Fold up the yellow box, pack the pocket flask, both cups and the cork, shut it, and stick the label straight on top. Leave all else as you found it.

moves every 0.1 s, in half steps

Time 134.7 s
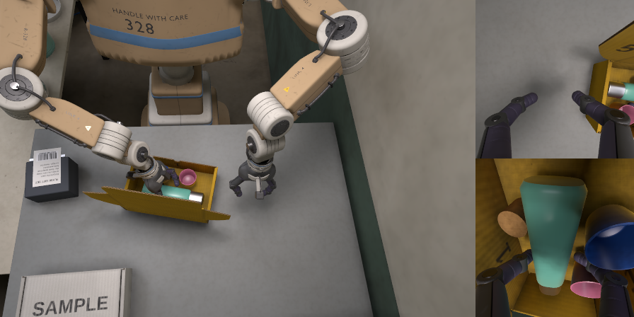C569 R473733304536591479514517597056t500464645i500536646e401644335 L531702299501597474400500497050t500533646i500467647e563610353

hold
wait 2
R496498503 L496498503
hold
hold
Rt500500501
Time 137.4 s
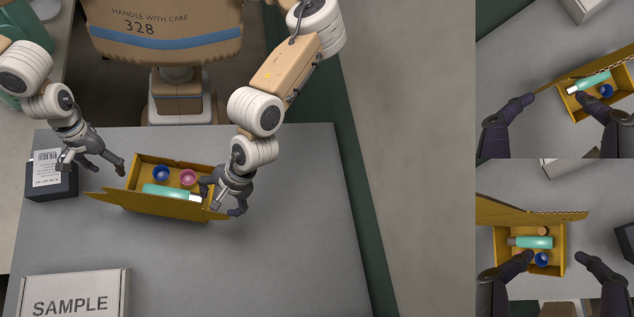C569 R436686307521594474405526519058t500462646i500537646e374601344 L507676285477595479415491552059t500538646i500463647e547601352

R446454495486438527500
R460456482488442526500
R501468457493460517500e534478498 L503498504
R532480440495478509500
R531488456497490505500
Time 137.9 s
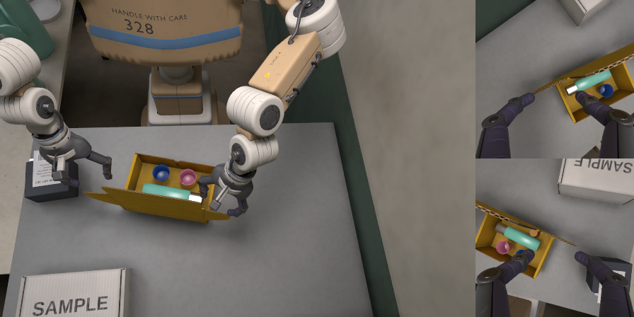C569 R432676297516595474404509475058t500462646i500537646e377595346 L507676285477595479415491552059t500538646i500463647e547601352

hold
hold
hold
hold
R502498502
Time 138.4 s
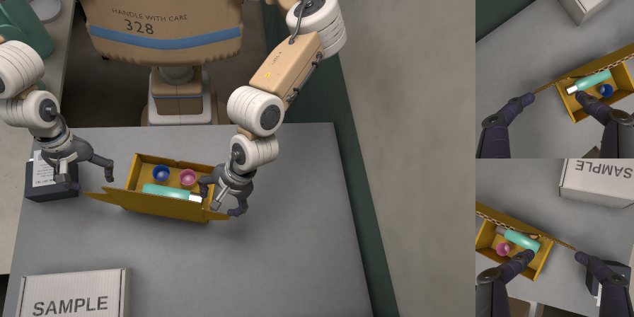C569 R432676296515595473404508475058t500462646i500537646e379595346 L507676285477595479415491552059t500538646i500463647e547601352

R504498501 L503500504
L505500503
hold
hold
R500502502 L499502504
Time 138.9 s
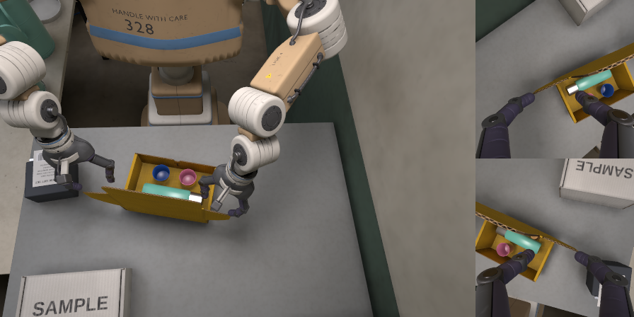C569 R433676296515595473404508475058t500462646i500537646e379595346 L507677285477595479415491552059t500538646i500463647e547601352

R503522495 L494522499
R508544488500502500500 L489544494500498500500
R509554484500504500500 L488554490500496500500
R510552486500506500500t500501500i500499500 L488550490502492500500t500499500i500501500
R507530495502522500500t500506499i500492499 L491530497502478500500t500494500i500509499
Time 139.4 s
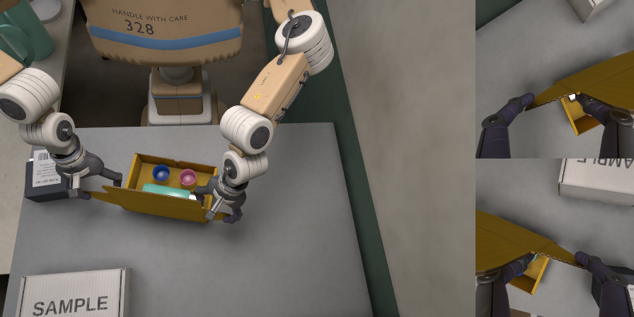C569 R435689292514595473403509479058t500463646i500537646e382601341 L504688282478595479412491547058t500538646i500463647e543608349

R503508506504538497500t500511498i500484498 L497508507502462500500t500488498i500518496
R504496513506546497500t500501500i500499500 L498498514506452499500t500498500i500501500
R507496515510548498500t500501501i500500501 L499496518510452498500t500500501i500499500
R509498515512548500500t500502500i500497500 L497496517512452498500t500503501i500494502
R511498514514548498500t500509499i500487498 L495498517514452500500t500500501i500499501
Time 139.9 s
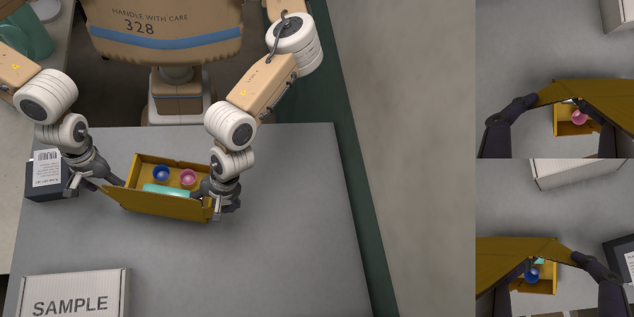C569 R436689295505597477403510522044t500470646i500530646e389603339 L504689285489597479401490506047t500532646i500468646e539609348

R513498516515548495500t500514497i500479495 L493500519516452499500t500493498i500511498
R515498518515546495500t500517495i500474492 L492500522516454501500t500486496i500522494
R515498518513540496500t500517494i500472489 L490500522514460502500t500479493i500533488
R517498515513536494500t500514496i500477491 L488498522514466502500t500481494i500531488
R518496513511528494500t500506499i500487496 L487498520513472502500t500486496i500524490
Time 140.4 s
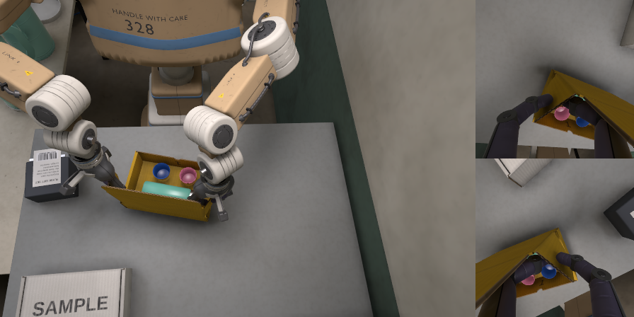C569 R439689299503599488418509557003t500489641i500509641e394605338 L501689289494599490405491469005t500512641i500491640e528612348

R516498511509520494500t500506499i500489497 L489498518509478503500t500489497i500517493e470512501
R512498512503498495500t500510496i500485493 L493498517505502503500t500488497i500516494e494500501
R508498513500474498500t500511496i500485493 L497500519500526502500t500488496i500517494
R508498513498462498500t500514495i500482492 L501500518498538502500t500488495i500518492
R508496511496458499500i500481491 L499500516498540502500t500488495i500519491
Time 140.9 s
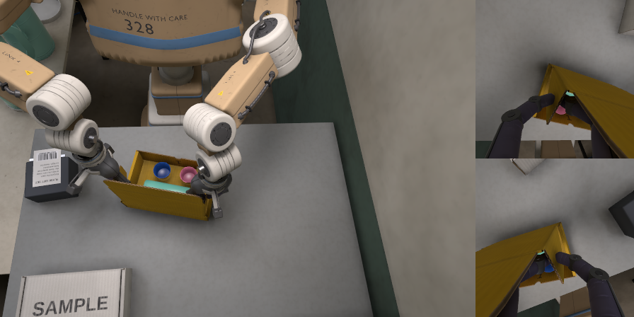C569 R442690301507599491413510549000t500492642i500508642e394606338 L500689292491599493403490478000t500509642i500494642e528611348

R508496511496458499500i500479490 L499498516496542503500t500487494i500520490
R506498513496462501500t500512494i500477489 L497498517496540503500
R506498509498476500500t500512494i500477488 L498498513498524502500t500487494i500521489
Rt500513494
hold
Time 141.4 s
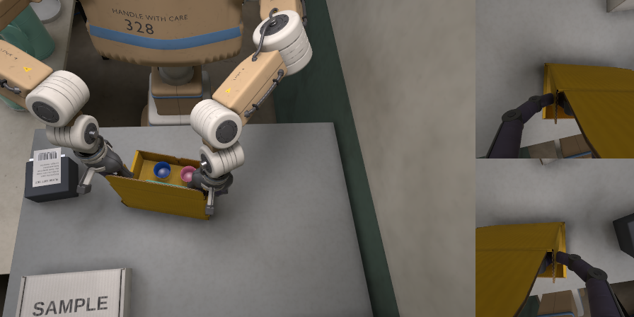C569 R443690303509599491404511524000t500493643i500507643e393605338 L499690294488599494401488504000t500507642i500493643e533609348

Rt500513493
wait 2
R503506516488500500500e494496501 L501508518488500500500
R505512530474500502500 L503516532476500502500
R508518537468500503500 L505518538470500505500
R508520533468500505500 L504520536468500505500
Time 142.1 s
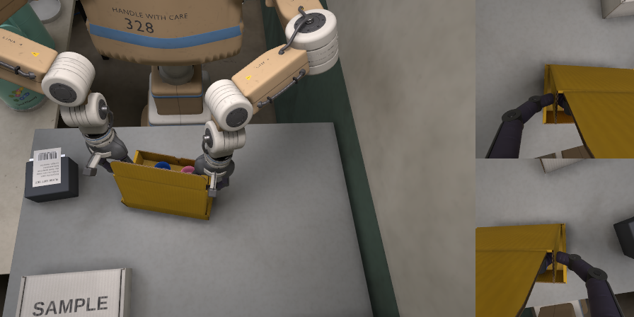C569 R444692308507596474403513522000t500494643i500507643e391603339 L500692300487596477401488506000t500507642i500494642e547608349

R505522532468500505500 L504524534466500506500
R505526532468500503500 L502526532468500505500
R505528532468500503500 L502528532468500505500
R505530530468500503500e575506501 L503530528468500505500
R505532528468500503500e601502511 L501530528468500505500
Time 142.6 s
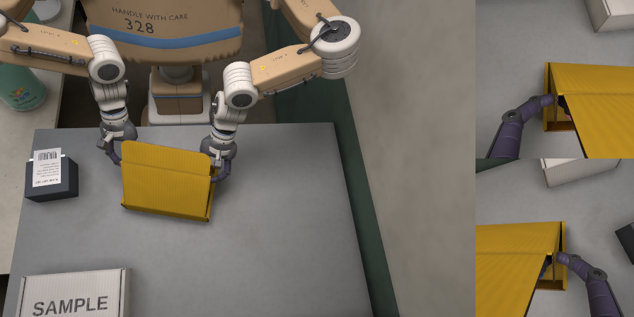C569 R445698314503586450403514518000t500494643i500507643e403604338 L501698306483586453402486510000t500507642i500494642e560612351

R505526528470500503500e613508519 L500526526470500505500
R503516518480500501500e578510515 L499516518480500503500
hold
hold
hold
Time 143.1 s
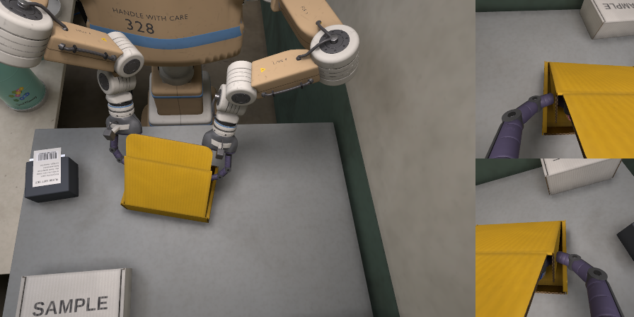C569 R445701317502579438402515516000t500493643i500507643e419605341 L502702309481578441402485512000t500507642i500493643e562617350

hold
Lt500489494i500518491
Lt500495498i500508497
Lt500501500i500499500
Lt500502500i500498500
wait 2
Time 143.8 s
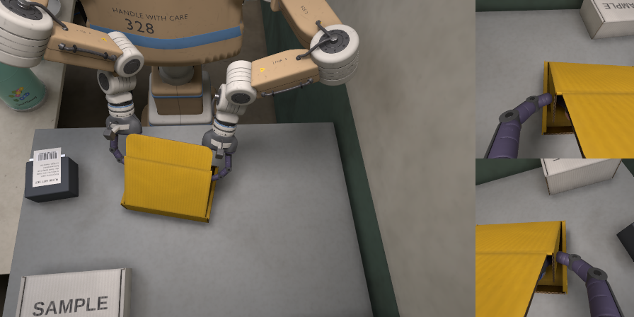C569 R445701317502578438402515516000t500493643i500507643e419605341 L501702309481579441402485512003t500509643i500489643e562617350

L498498502
L501502518512500500500i500503499
L505506538528500497500
L507508550536500496500i500504499
L507510552535500494500
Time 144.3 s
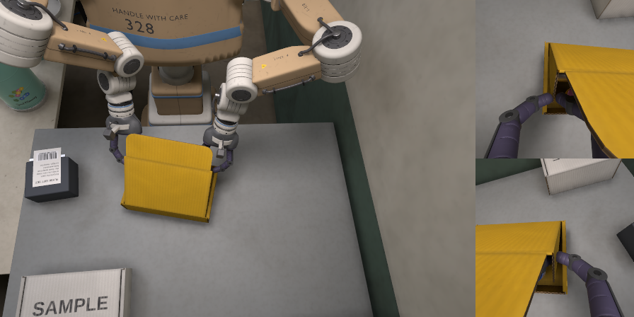C569 R445701317502579438402515516000t500493643i500507643e419605341 L502703316482587454402485510003t500509643i500490644e562615351

L509510551537500494500i500504498
L510510549537500494500
L537506528526496500500t500503502i500497502
L567500503511492506500t500505502i500493503
L569500486504482522500t500506503i500492504
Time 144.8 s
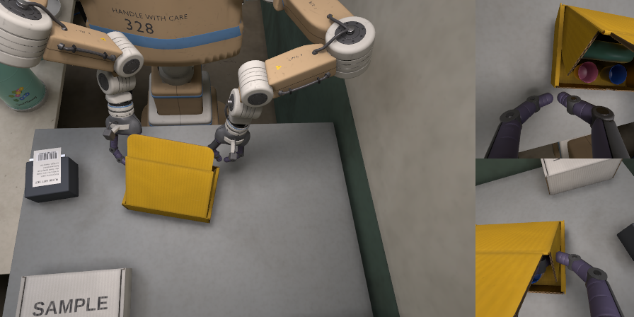C569 R445701317502578438402515516000t500493643i500507643e419605341 L513706324482596477402482502007t500513644i500489644e569615354

L545500480503470538500
L522498476504464546500t500503501e586544554
L512496474507464550500t500505501i500495501e568542551
L505496471509466549500t500516500i500483500
L503498471513466551500t500527500i500472500
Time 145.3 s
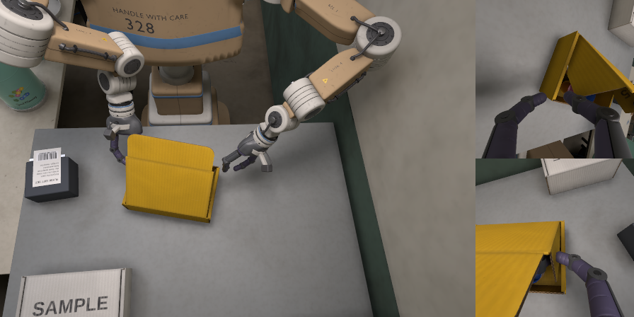C569 R445701317502578438402515516000t500493643i500507643e419605341 L517706317452583473422445470032t500525646i500477647e590625367

L501498469517468550500t500530500i500469500
L503500471519470552500t500521500i500477500
L501500471521472551500
L501498471523474551500
L497498472525478550500
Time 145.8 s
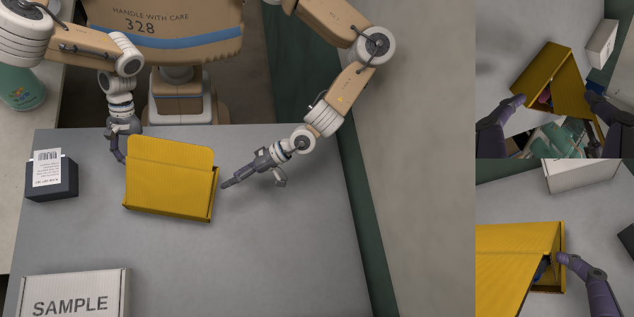C569 R445701317502578438402515516000t500493643i500507643e419605341 L517706308425560471465427441085t500551646i500449647e595638374

L493500473527480550500
Rt500514492i500478489 L472500480524486543500
L452498490520490533500
L455498498512494520500
hold
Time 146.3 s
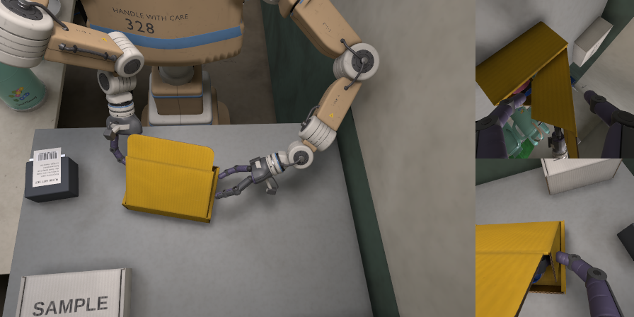C569 R445701317502579438402515516000t500493643i500507644e419605341 L509706305413540472492433426086t500551646i500449647e591649372

hold
hold
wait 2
L496496501
L494496501
L494496501
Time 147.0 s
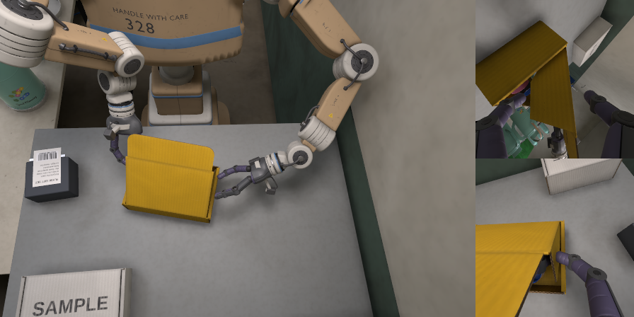C569 R445701317502578438402515516000t500493643i500507644e419605341 L509706304413540472492433427086t500551646i500449647e591650372

hold
hold
L484496503
Rt500513493i500480490 L470496503502500500500
Rt500512494i500482491 L463496506
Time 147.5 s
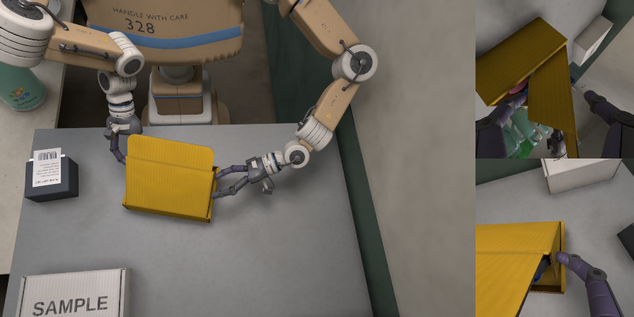C569 R445701317502578438402515516000t500493643i500507644e419605341 L506705305413540472492433426086t500551646i500449647e590650371

L465496508t500492500i500506500
Rt500511494i500483492 L479498506t500486500i500512500
Ri500484492 Li500512500
Ri500484493 Li500512500
Rt500510495 Lt500496500i500512500
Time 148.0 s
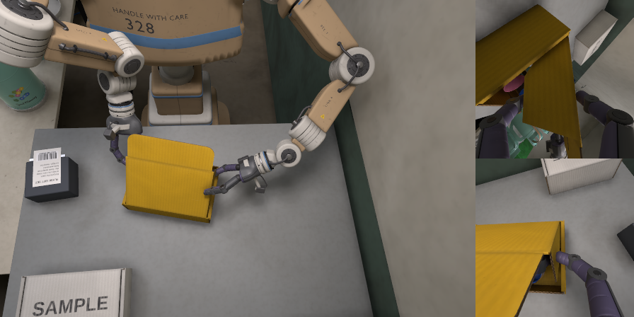C569 R445701317502578438402515516000t500493643i500507644e419605341 L502705305413541472492433426061t500538646i500461647e589651370

Lt500489500i500508500
Lt500499500i500501500
Lt500493498i500509498
Lt500488496i500520495
Lt500483496i500526494
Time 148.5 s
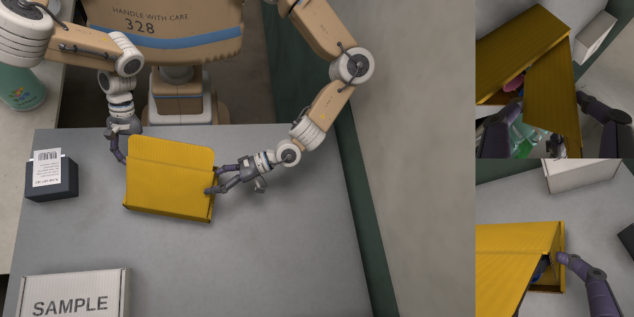C569 R446701317502579438402515516000t500493643i500507644e419605341 L502705305413540472493433426052t500535646i500467646e589651370

Rt500508496i500489495 L498496502i500523494
Rt500503499i500496499 Lt500481496i500522495
Rt500499500i500501500
Rt500497500i500503500 Lt500480496i500520496
Lt500482496
hold
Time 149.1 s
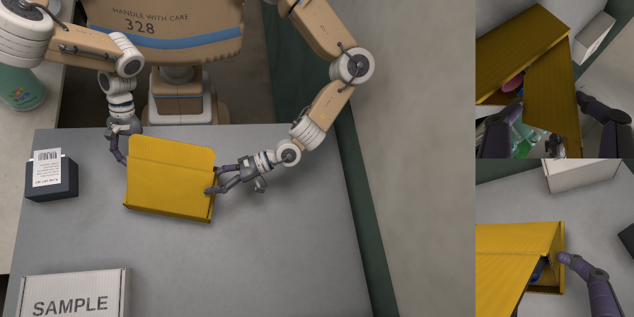C569 R446702317502579438402515516004t500490643i500510644e419605341 L502705305413540472494433426048t500535646i500470645e589651371

R497498507502500500500i500502500
R498502523514500498500t500497501i500504501
R501508540528500495500t500496502i500504502
R503510552537500494500
R503510554537500494500t500498501i500502501
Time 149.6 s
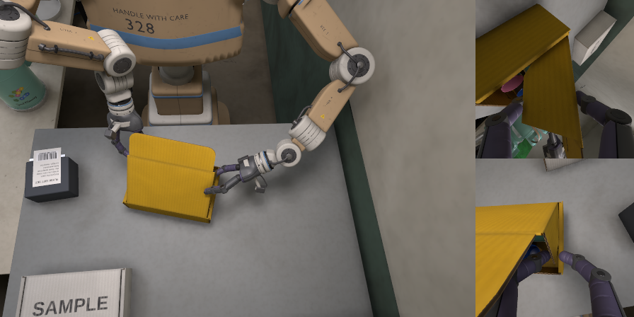C569 R446704326505589456403515519012t500486645i500514646e411604339 L502705305413540472493433426048t500535646i500470645e589651371

R505510554540500495500t500498501i500502501
R498508549536500496500
R459500533524500496500t500498501i500502501
R419490512t500493500i500507500
R421466477502504498500t500482500i500518500
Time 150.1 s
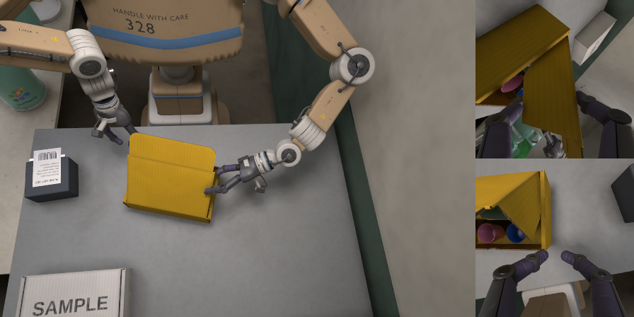C569 R437704334508596475404514522021t500480646i500518647e393605338 L502705305413540472493433426048t500535646i500470645e589651371

R446444448501510494500t500484500e401468527
R471426438503528483500e409466536
R488420443505546471500e417476537
R500416453506554464500
R511418459508554464500
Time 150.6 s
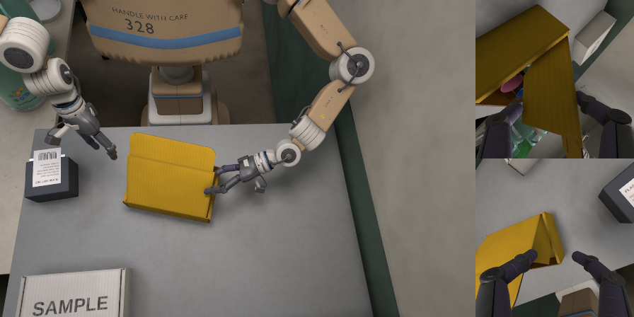C569 R432684319521594473422532554050t500467646i500533647e370598347 L502705305413540472493433426048t500535646i500470645e589651371

R533426466512554463500
R552442473514552463500
R572466481516552463500
R588486491518550462500
R594494494520550462500e544520472
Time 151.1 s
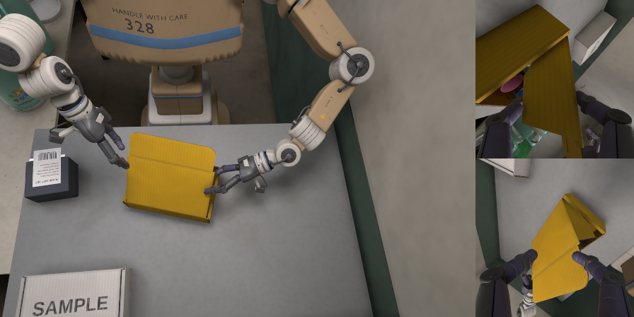C569 R450674313539588473469540586050t500467646i500533647e371599346 L501705305413540472493433426048t500535646i500470645e589651371

R594496494522550462500e544522472
R594496494526550461500
R593494496524544463500
R595496496516530475500
R600496493508516486500
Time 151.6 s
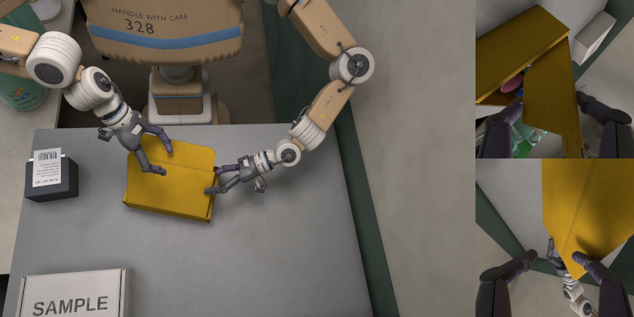C569 R476673311552580472513525596050t500467646i500533647e384605339 L501705305413540472493433426048t500535646i500470645e589651371

R606494494
R599494495e597500497
R561496500
R520496501
R496496501
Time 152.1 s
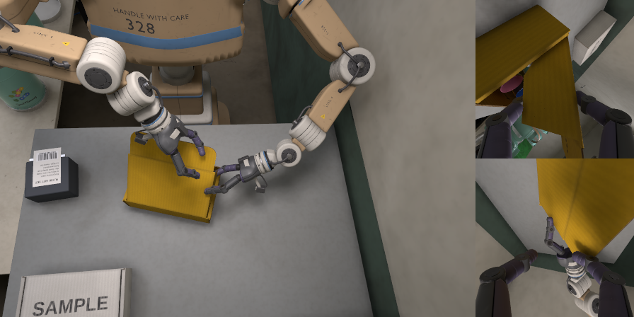C569 R493673309553580472515524596050t500467646i500533647e403605338 L502705305413540472493433426047t500535646i500471645e589651371

hold
hold
Lt500481495i500518496
R496498503 L498498502500502498500
R494496503
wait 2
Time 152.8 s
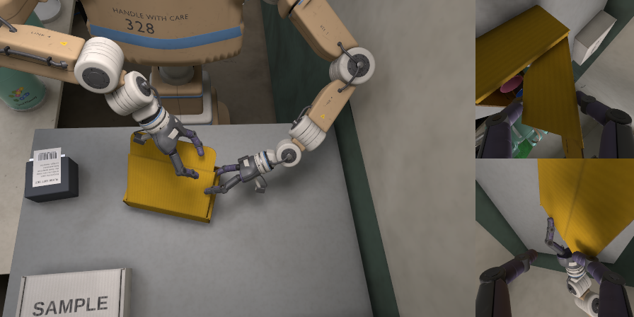C569 R493673309553580471515524596050t500467646i500533647e403605338 L502705305413540472493433426047t500535646i500471645e589651371

hold
R506518521500504500500
R513538538500508500500
R511552539500508500500
R505560530
